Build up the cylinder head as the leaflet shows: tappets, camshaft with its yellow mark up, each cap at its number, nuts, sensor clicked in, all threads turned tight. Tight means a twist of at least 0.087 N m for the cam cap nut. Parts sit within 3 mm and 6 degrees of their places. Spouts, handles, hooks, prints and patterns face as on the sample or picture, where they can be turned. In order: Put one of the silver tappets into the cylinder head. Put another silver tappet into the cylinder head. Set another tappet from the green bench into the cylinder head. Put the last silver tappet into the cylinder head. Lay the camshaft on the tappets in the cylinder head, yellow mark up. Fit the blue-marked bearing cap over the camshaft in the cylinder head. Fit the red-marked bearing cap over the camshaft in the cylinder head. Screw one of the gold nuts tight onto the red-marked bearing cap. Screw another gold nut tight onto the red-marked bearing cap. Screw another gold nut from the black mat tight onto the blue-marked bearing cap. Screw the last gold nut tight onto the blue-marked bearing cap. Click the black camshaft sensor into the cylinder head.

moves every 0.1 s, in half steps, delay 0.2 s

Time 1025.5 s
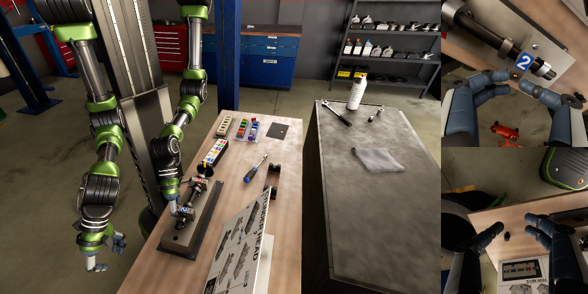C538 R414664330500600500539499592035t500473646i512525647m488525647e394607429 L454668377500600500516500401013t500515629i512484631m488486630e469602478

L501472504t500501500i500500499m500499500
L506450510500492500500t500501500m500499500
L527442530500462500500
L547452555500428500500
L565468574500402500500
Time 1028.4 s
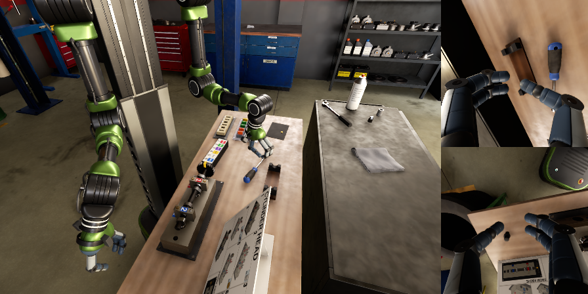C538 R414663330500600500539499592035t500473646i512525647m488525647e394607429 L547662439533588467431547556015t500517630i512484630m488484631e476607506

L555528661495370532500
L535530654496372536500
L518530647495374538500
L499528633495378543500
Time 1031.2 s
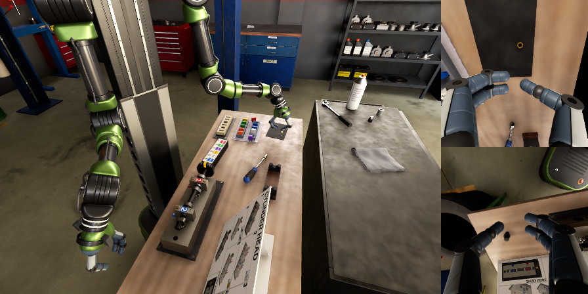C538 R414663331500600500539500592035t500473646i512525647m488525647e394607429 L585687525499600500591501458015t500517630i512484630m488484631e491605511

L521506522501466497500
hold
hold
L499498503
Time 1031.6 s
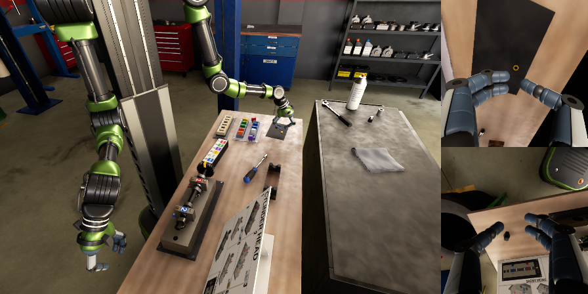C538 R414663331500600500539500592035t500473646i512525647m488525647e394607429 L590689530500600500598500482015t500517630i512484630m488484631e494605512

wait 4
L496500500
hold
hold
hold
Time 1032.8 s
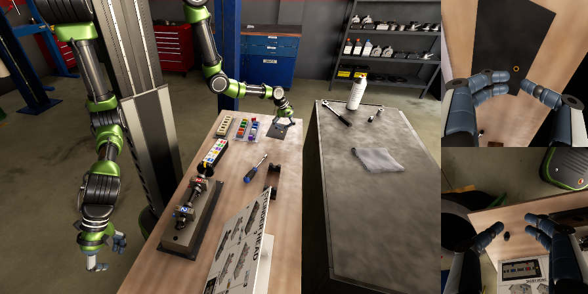C538 R414663331500600500539500592035t500473646i512525647m488525647e394607429 L589691530500600500596500473015t500517630i512484630m488484631e494605512

L496520501499556498500
L496526501497552499500
L497528503497538499500
L498528501
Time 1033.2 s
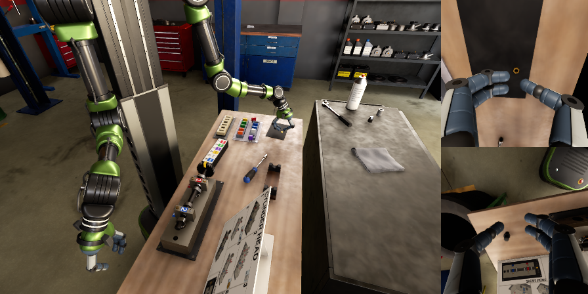C538 R414663331500600500539500592035t500473646i512525647m488525647e394607429 L589694530500600500586500449015t500517630i512484630m488484631e498604514

L498520501
hold
hold
hold
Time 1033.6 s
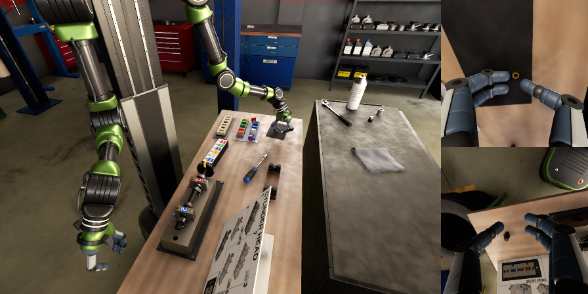C538 R414663331500600500539500592035t500473646i512525647m488525647e394607429 L589698530500600499581500441015t500517630i512484630m488484631e502602516

hold
L501500504
L504502505
L504504505
L501506504
L498506501
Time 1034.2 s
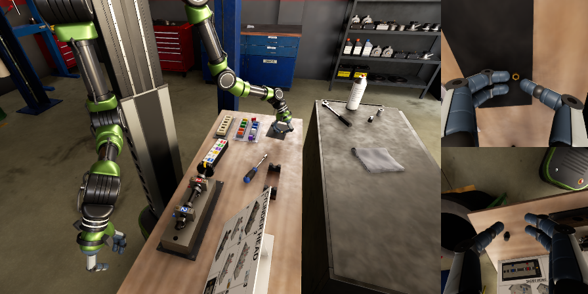C538 R414663331500600500539500592035t500473646i512525647m488525647e394607429 L589698531500600499581500441015t500517630i512484630m488484631e503602516

hold
hold
Lt500501501
Lt500502501
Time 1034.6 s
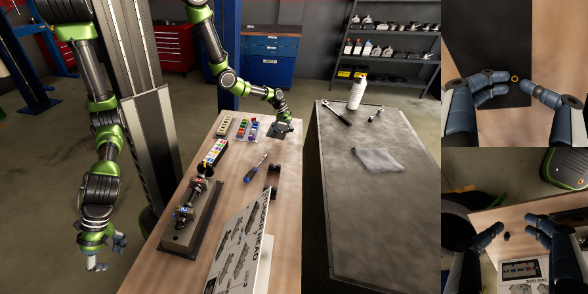C538 R414663331500600500539500592035t500473646i512525647m488525647e394607429 L590698531500600499581499441014t500516629i512484630m488484631e503602516

hold
Lt500497501i500504500m500504500
Lt500496501m500505500
Li500504500m500505500
L496504501t500496500i500505500m500505500
L494504502501500502500t500496500m500505500
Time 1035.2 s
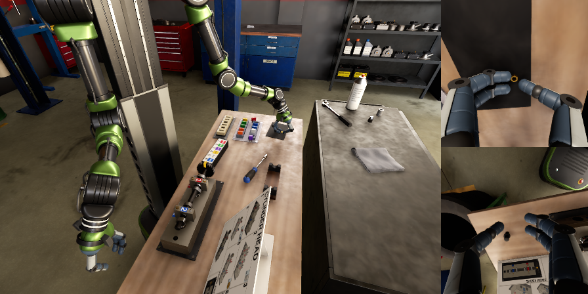C538 R414663330500600500539500592035t500473646i512525647m488525647e394607429 L590698531500600499581499441007t500513629i512488630m488489631e503602516

Lt500496501i500505501m500505500
Lt500498501i500502500m500505500
Lt500499499i500501499m500500499
Lt500498498i500502497m500500498
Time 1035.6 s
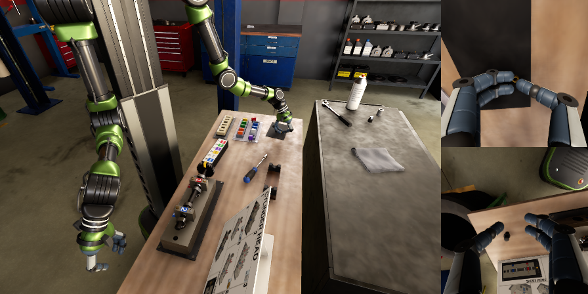C538 R414663331500600500539500592035t500473646i512525647m488525647e394607429 L590698531500600500581500441001t500510629i512491631m488494631e504602516

hold
Lt500497499i500504498m500502499
Lm500502500
hold
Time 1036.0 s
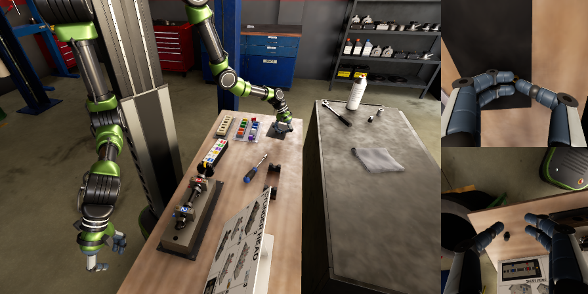C538 R414663331500600500539500592035t500473646i512525647m488525647e394607429 L590698531500600500581500441000t500509628i512491630m488496629e504602516

Lt500498500
Lt500497499
L496498500
L496494500
L496490500t500496498i500506497m500502499
L498484501
L498482501
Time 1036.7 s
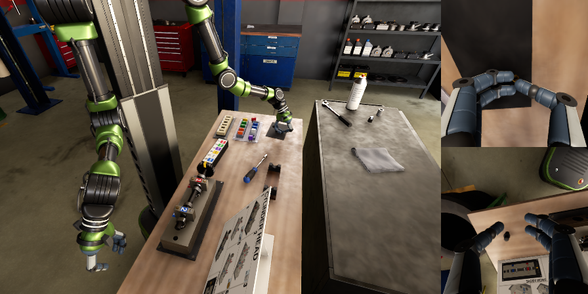C538 R414663331500600500539500592035t500473646i512525647m488525647e394607429 L589698531500600500581500441000t500509628i512491631m488496629e503602516

L498484501
hold
L498494501
hold
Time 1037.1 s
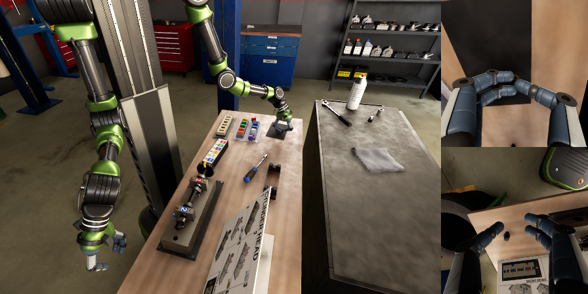C538 R414663331500600500539500592035t500473646i512525647m488525647e394607429 L589696531500600500581500441000t500509628i512491631m488497628e502603516

hold
L486490480500504500500
L472480455500510500500
L450468421500518500500
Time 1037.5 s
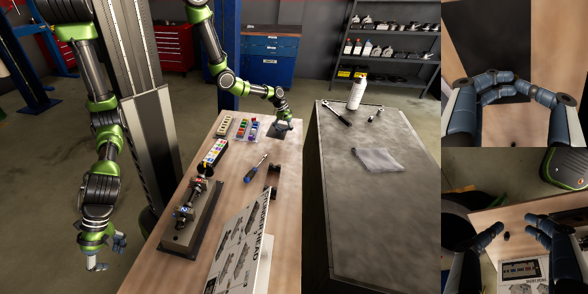C538 R414663331500600500539500592035t500473646i512525647m488525647e394607429 L589695530500600500581500441000t500509628i512491631m488497628e501603515

L434458395500524500500
L422450376499528498500
L416446365500530500500
L413444362500530500500
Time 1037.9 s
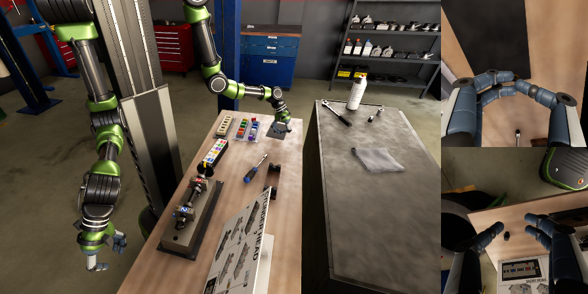C538 R414663331500600500539500592035t500473646i512525647m488525647e394607429 L579689513500600500572500431000t500509628i512491631m488497628e488606509

L412442360498530501500
L412444360498530501500
L412444360498530501500
L411444358498532501500
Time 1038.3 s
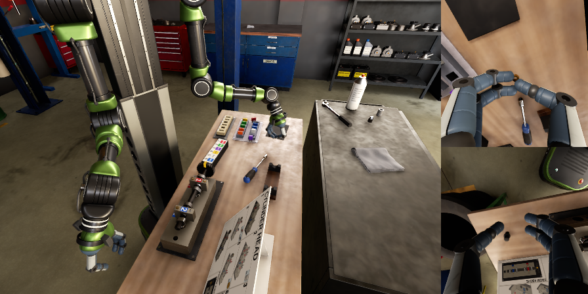C538 R414663330500600500539500592035t500473646i512525647m488525647e394607429 L568681493500600501561501421000t500509628i512491631m488497628e473607506

L411444358498532501500
L410446359498532501500
L408450360498530501500
L404454361498530501500
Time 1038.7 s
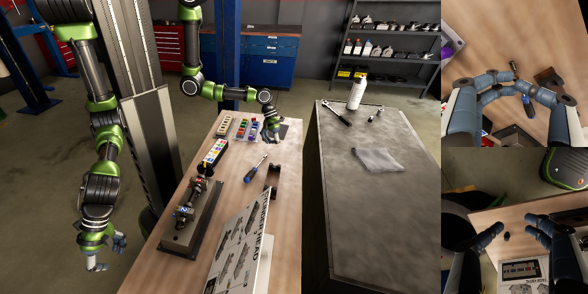C538 R414663330500600500539500592035t500473646i512525647m488525647e394607429 L553671467500600501545501411000t500509628i512491631m488497628e464606510

L400458363496530501500
L395464365496530501500
L391470366498530501500
L385474368498528501500
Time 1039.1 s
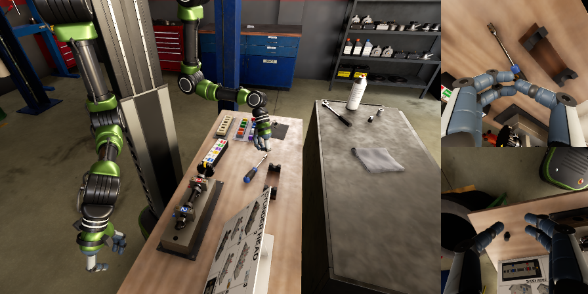C538 R414663330500600500539500592035t500473646i512525647m488525647e394607429 L540665448500600501532501405000t500509628i512491631m488497628e464606515

L382480370498528501500
L377486374499528503500
L376490376499526503500
L372494378499526503500
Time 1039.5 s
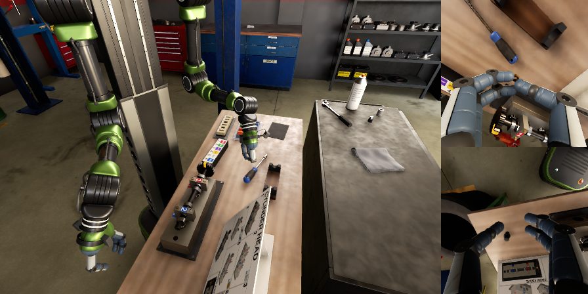C538 R414663330500600500539500592035t500473646i512525647m488525647e394607429 L522662427501600501516501401000t500509628i512491631m488497628e470606515

L370496378496526501500
L366498380496526501500
L367500382498526501500
L367500382499526503500
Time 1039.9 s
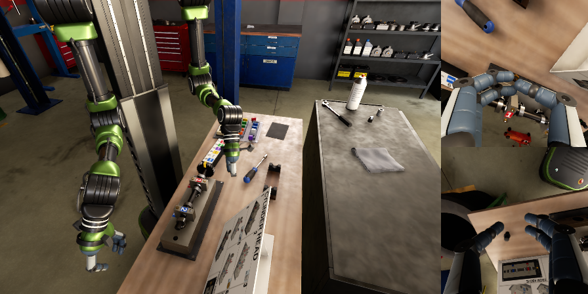C538 R414663330500600500539500592035t500473646i512525647m488525647e394607429 L500661405501600501500501400000t500509628i512491631m488497628e475607507

L369500381499526503500
L370498383499524503500
L376498389498524501500
L393502406498520501500
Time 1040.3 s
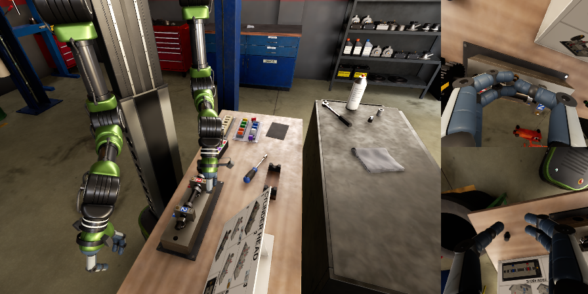C538 R414664330500600500539500592035t500473646i512525647m488525647e394607429 L482661388500600501488501401000t500509628i512491631m488497628e477606492

L416510427498516501500
L447524456
L472532478
L490528495
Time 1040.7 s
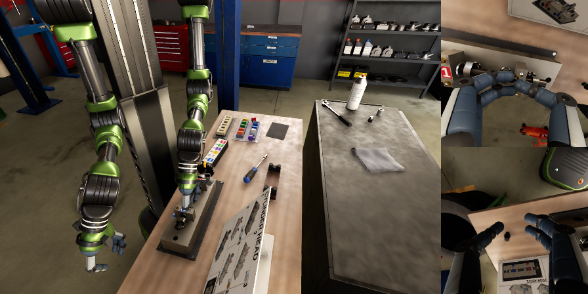C538 R414664330500600500539499592035t500473646i512525647m488525647e394607429 L467663375501600500479501402000t500509628i512491631m488497628e474602478

hold
hold
L501502502
hold
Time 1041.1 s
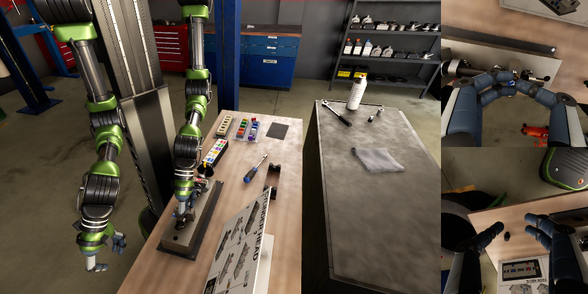C538 R414664330500600500539500592035t500473646i512525647m488525647e394607429 L466666374500600500478500402000t500509628i512491631m488497628e474602477

hold
hold
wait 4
L501498504
hold
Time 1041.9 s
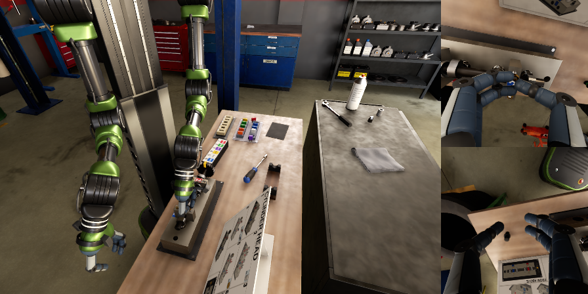C538 R414664330500600500539499592035t500473646i512525647m488525647e394607429 L466667374500600500478500402000t500509628i512491631m488497628e474602477

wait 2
L501500504501502502500
L501500504500502504500
L503500503500500506500
L503500503501500508500
L503500503501500508500
L501500504501500508500
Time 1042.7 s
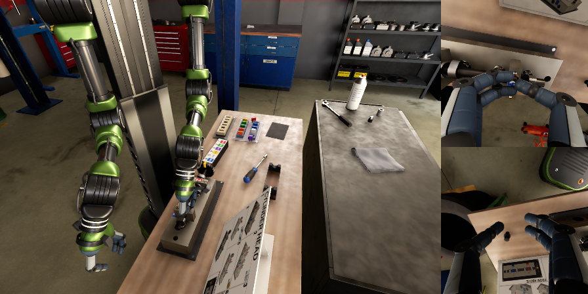C538 R414664330500600500539499592035t500473646i512525647m488525647e394607429 L467667374497600500478500403000t500509628i512491631m488497628e475602477

L501502504500500506500
L501504504500500506500
L501508504
L501510504
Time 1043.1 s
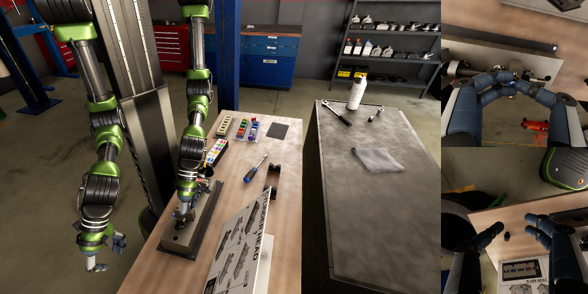C538 R414664330500600500539499592035t500473646i512525647m488525647e394607429 L467667374494600501478499403000t500509628i512491631m488497628e475602477

hold
L500506504
hold
hold
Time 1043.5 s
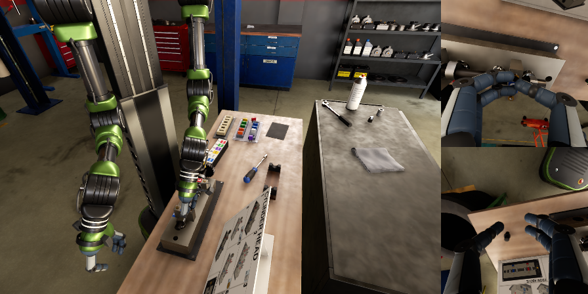C538 R414664330500600500539499592035t500473646i512525647m488525647e394607429 L467668374492600501478499403000t500509628i512491631m488497628e475602477

L500502504500502500500t500494497i500508496m500502499
L501502504500506500500t500488492i500513493m500507496
L501502504502528499500t500483487i500517489m500511493
L502502506503554497500t500483486
L503502507505590492500t500482486i500518488
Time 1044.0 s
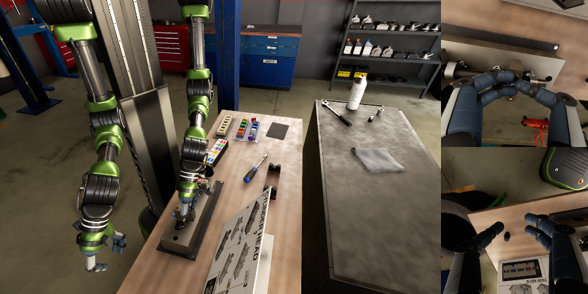C538 R414664330500600500539499592035t500473646i512525647m488525647e394607429 L467669374492600501474499404000t500509628i512491631m488501627e476602476

L505502507510618486500
L505502509509638479500
L507502508506648476500t500483487i500519488
L507502508502652478500
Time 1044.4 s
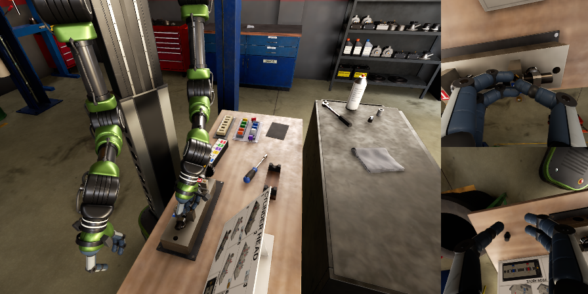C538 R414664330500600500539499592035t500473646i512525647m488525647e394607429 L467669374500600507434505425000t500508628i512490631m488502626e477598468

L508502505498652484500
L510502505498652490500
L511502502499652496500
L511502500502652499500
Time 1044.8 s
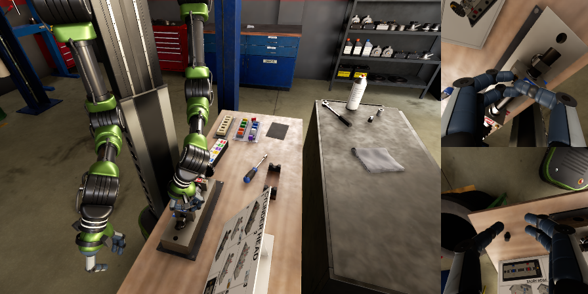C538 R414664330501600500539499592035t500473646i512525647m488525647e394607429 L468669375517599501401517496000t500508627i512490631m488502626e476594460

L510502498503652501500
L509500496503650501500
L509500495503650501500
L506500493502650499500
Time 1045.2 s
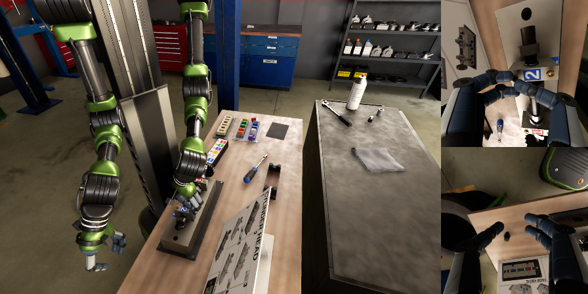C538 R414663331500600500539500592035t500473646i512525647m488525647e394607429 L469669374511598486438518576000t500508627i512490631m488502626e475590453

L503500492502650499500
L502500493502652499500t500484489i500520486
L499500492502652499500
L497500493501652497500
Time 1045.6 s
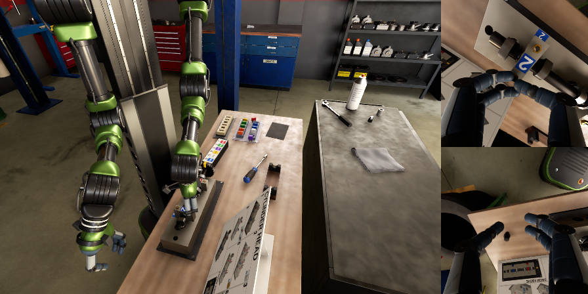C538 R414663331500600500539500592035t500473646i512525647m488525647e395607429 L469669373497598482513518597000t500508627i512490631m488502626e473587449

L496500495501652497500
L494500496501652497500
L492500497499652498500
L491500499499652498500
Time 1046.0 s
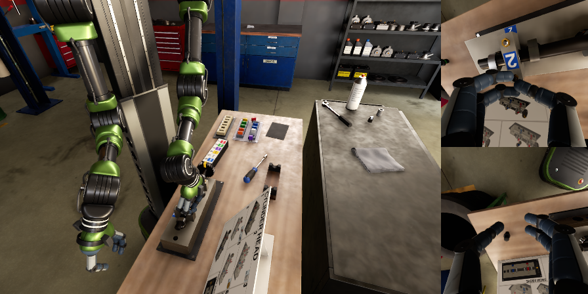C538 R414663330500600500539500592035t500473646i512525647m488525647e395607429 L469669372486598488574518565000t500508627i512490631m488502626e471589451

L492500501499652498500
L491500504499652496500
L491500505497652497500
L492500507497652499500
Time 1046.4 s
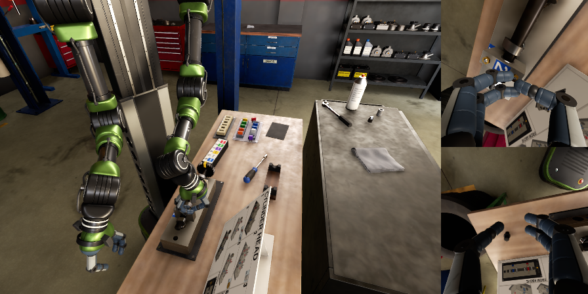C538 R414664330500600500539499592035t500473646i512525647m488525647e394607429 L468669372481598502598519490000t500508627i512490632m488502626e470593457

L493500509497648499500
L495500508497626499500
L497500508496600500500t500484490i500520485
L498500507496564500500
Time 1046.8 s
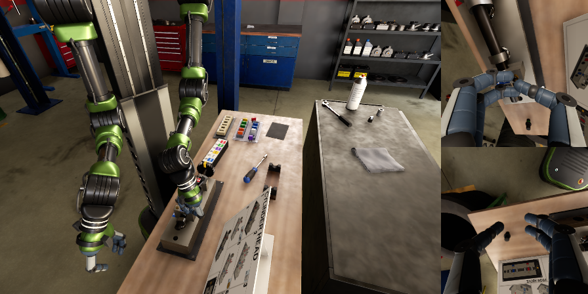C538 R414664330500600500539499592035t500473646i512525647m488525647e394607429 L467669373488598515560519422000t500508627i512490632m488502626e471596464

hold
hold
Li500521484
hold
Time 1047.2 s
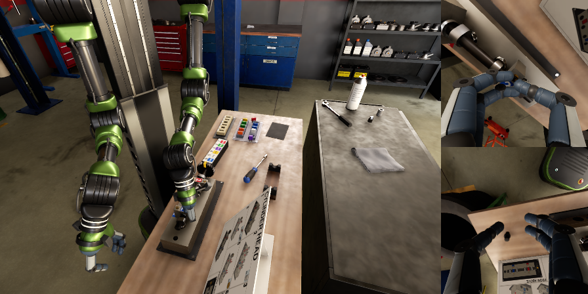C538 R414664330500600500539499592035t500473646i512525647m488525647e394607429 L467669373494599516530517406000t500508627i512490632m488502626e472597466

hold
Lt500488493i500517488m500505496
L498498507t500496498i500506497m500502499
L498496507t500501500i500499500m500499500
L500492504500496500500t500502500i500498500m500498500
L501488502500474500500t500503500i500496500m500497500
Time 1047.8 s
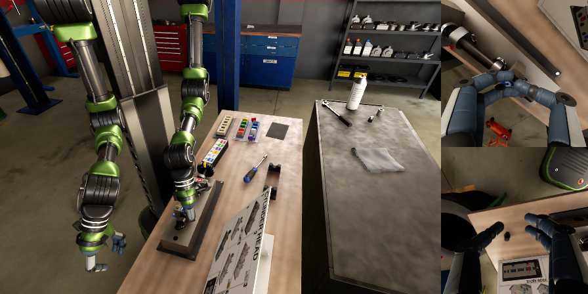C538 R414664330500600500539499592035t500473646i512525647m488525647e394607429 L467669373495599516529517406000t500509628i512490632m488501627e472598466

L502486499500444500500t500506500i500494499m500488501
L503488497500408500500t500505501m500487502
L505494496500380500500t500504501i500498499m500488503
L507496495500362500500
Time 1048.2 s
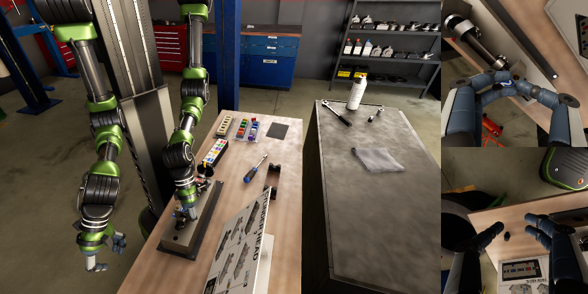C538 R414663330500600500539499592035t500473646i512525647m488525647e394607429 L467667373490598515551518416007t500514628i512486631m488493628e471597465

L507496497499354498500t500502501m500496502
L508498499499350498500t500501501
L509498501499350498500
L510498503501350497500
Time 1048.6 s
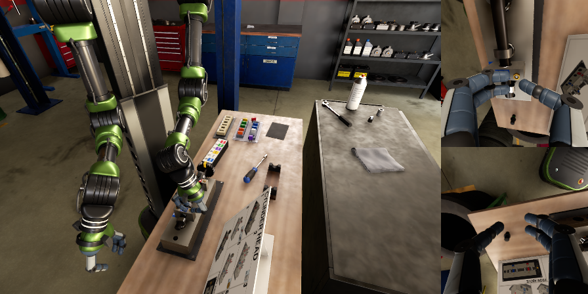C538 R414664330500600500539499592035t500473646i512525647m488525647e394607429 L467667372481598503597519485014t500516629i512485631m488486630e470594459

L510498505501350497500
L510496505501350497500
L509496507501350497500
L508498510502352499500
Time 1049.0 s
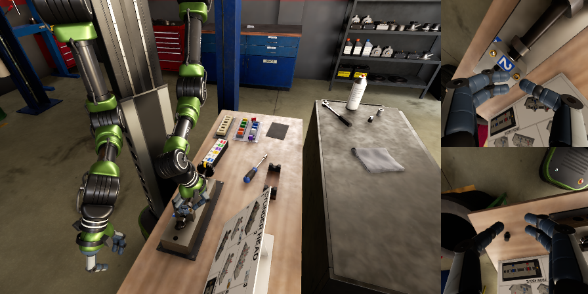C538 R414664330500600500539499592035t500473646i512525647m488525647e394607429 L469667372486598488577518561014t500516630i512485631m488485630e470590453

L506498510502352499500
L504498511502352499500
L502498512502350499500
L501496513502350499500
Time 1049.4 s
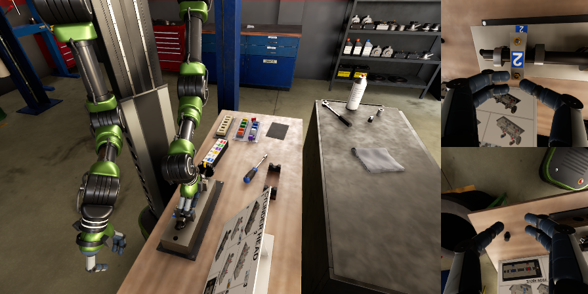C538 R414664330500600500539499592035t500473646i512525647m488525647e394607429 L469667373499598482509518598014t500516630i512485631m488485630e472588450

L498498511501350502500
L496498512501350502500
L495498510501350502500
L493498509501350502500
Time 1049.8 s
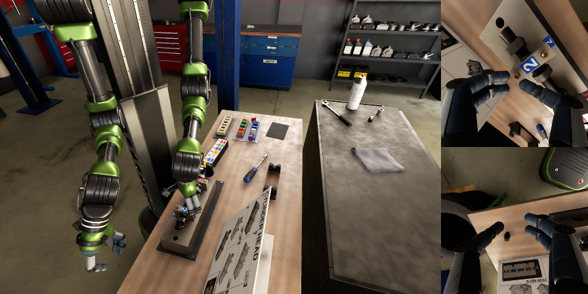C538 R414664330500600500539499592035t500473646i512525647m488525647e394607429 L470667374513598486435518574014t500516630i512485631m488485630e475590452

L493498509501350502500
L492498507500350506500
L491498505498350511500
L493498503496350517500
